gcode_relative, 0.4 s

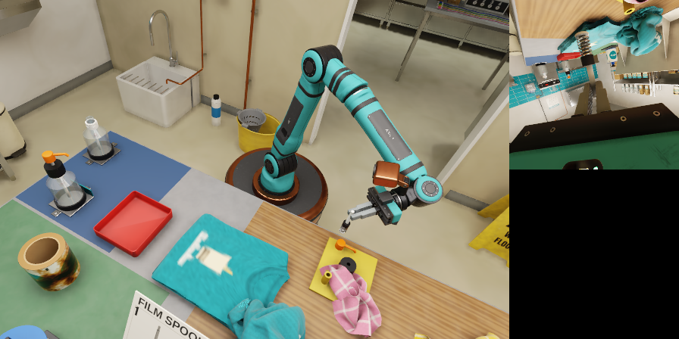R 591 288 192, 50 -83 -26, 85 52 0, 8. Base. Camera 1221 95 917, -69 -13 -71, -28 96 9

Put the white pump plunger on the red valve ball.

G91 G1 X-10.9 Y-94.2 Z15.6 A0.0 B0.1 C0.8 S0.0
